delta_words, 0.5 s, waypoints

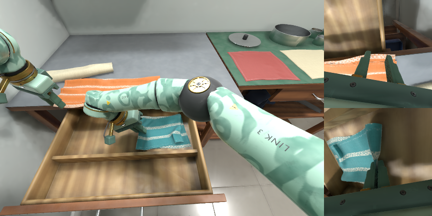R -79 470 246, 51 86 2, -86 51 -5, 3. L -368 339 287, 0 100 8, -95 -2 31, 32. Base. Head -3 52. Camera 1157, 0 79 61, 100 0 0

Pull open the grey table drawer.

R left 2 down 1 tipaway 0 open 15 L right 0 B500500500 E500500
